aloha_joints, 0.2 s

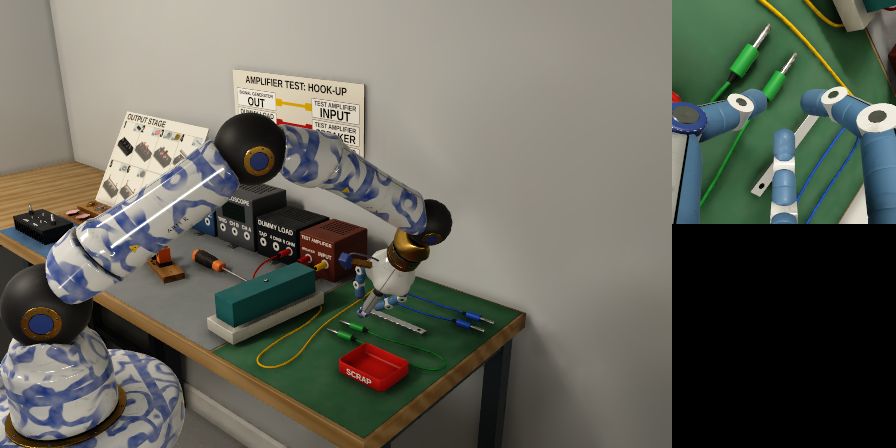R joints 18 50 9 75 29 69 -60, 601 28 74, -5 58 -81, 83 48 29, 29, tips 0 -23 147, 19 11 147, -19 11 147. Torso joints 532. Base. Camera -19 -836 631, 50 79 -35, 84 -54 -1
[0.306, 0.870, 0.162, 1.309, 0.509, 1.205, -1.047, 0.20, 0.000, -0.023, 0.147, 0.019, 0.011, 0.147, -0.019, 0.011, 0.147, 0.532, 0.000, 0.000, 0.000]

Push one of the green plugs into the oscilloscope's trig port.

[0.337, 1.055, 0.209, 1.062, 0.491, 1.413, -1.141, 0.21, 0.000, -0.023, 0.147, 0.020, 0.012, 0.147, -0.020, 0.011, 0.147, 0.532, 0.000, 0.000, 0.000]
